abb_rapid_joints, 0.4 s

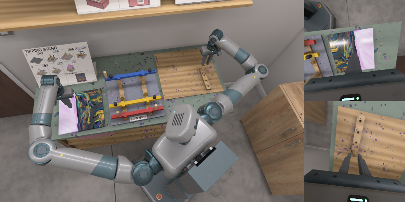R joints 108 94 -92 110 -86 105 -137, 393 -611 111, -1 0 -100, 46 89 0, 28. L joints 116 44 -108 84 108 -93 10, 659 334 184, 0 0 -100, 46 89 0, 0. Torso joints 606. Base. Camera -43 283 1228, 35 -30 -89, -63 -77 1
T_ROB_R: MoveAbsJ [107.7,94.3,-91.9,109.8,-85.6,105.4,-136.5], vmax, fine, tool0;
T_ROB_R: g_MoveTo 28.5;
T_ROB_L: MoveAbsJ [116.0,44.1,-107.6,84.0,108.1,-92.8,10.3], vmax, fine, tool0;
T_ROB_L: g_MoveTo 0.0;
Set_torso [606.3];
Set_base [0.0,0.0,0.0];

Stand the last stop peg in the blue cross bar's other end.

T_ROB_R: MoveAbsJ [105.8,95.3,-93.5,110.8,-86.9,101.6,-136.8], vmax, fine, tool0;
T_ROB_L: g_MoveTo 0.4;
